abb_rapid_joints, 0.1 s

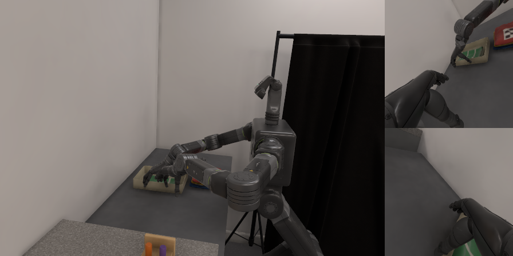R joints 62 24 -73 88 34 -63 47, 562 -32 66, 6 2 -100, 94 32 7, 96, tips 15 -12 123, 21 106 124, 4 106 125, -13 107 122, -27 101 104. L joints 88 74 -92 124 79 -37 8, 428 204 194, 15 -15 -98, -69 69 -21, 96, tips 15 12 123, 21 -105 124, 4 -106 125, -12 -106 122, -28 -104 102. Torso joints 315. Base. Camera 178 1270 760, 15 -96 -26, -98 -17 6
T_ROB_R: MoveAbsJ [61.9,23.8,-73.2,88.4,34.1,-62.8,47.5], vmax, fine, tool0;
T_ROB_R: g_MoveTo 96.0;
T_ROB_R: Set_thumb [15.4,-12.3,123.0];
T_ROB_R: Set_index [21.4,106.3,124.0];
T_ROB_R: Set_middle [4.0,106.0,124.9];
T_ROB_R: Set_ring [-12.7,106.9,121.8];
T_ROB_R: Set_little [-27.4,101.1,104.0];
T_ROB_L: MoveAbsJ [87.7,73.8,-92.1,123.8,79.3,-37.2,8.5], vmax, fine, tool0;
T_ROB_L: g_MoveTo 96.0;
T_ROB_L: Set_thumb [15.1,12.4,122.9];
T_ROB_L: Set_index [21.4,-105.4,124.3];
T_ROB_L: Set_middle [3.8,-106.3,125.4];
T_ROB_L: Set_ring [-12.2,-106.2,122.0];
T_ROB_L: Set_little [-28.5,-104.3,102.3];
Set_torso [315.0];
Set_base [0.0,0.0,0.0];

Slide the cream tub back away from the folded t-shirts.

T_ROB_R: MoveAbsJ [59.8,23.2,-73.7,86.4,31.8,-60.7,48.1], vmax, fine, tool0;
T_ROB_R: g_MoveTo 95.9;
T_ROB_R: Set_thumb [15.5,-12.3,123.1];
T_ROB_R: Set_index [21.4,106.3,124.2];
T_ROB_R: Set_middle [4.2,105.4,124.8];
T_ROB_R: Set_ring [-12.6,106.1,121.9];
T_ROB_R: Set_little [-27.8,104.8,101.7];
T_ROB_L: MoveAbsJ [87.6,73.8,-92.1,123.6,79.5,-37.1,8.3], vmax, fine, tool0;
T_ROB_L: Set_thumb [15.2,11.8,122.6];
T_ROB_L: Set_index [21.4,-105.4,124.4];
T_ROB_L: Set_middle [3.9,-105.9,125.3];
T_ROB_L: Set_ring [-12.2,-106.4,121.9];
T_ROB_L: Set_little [-28.5,-104.4,102.4];
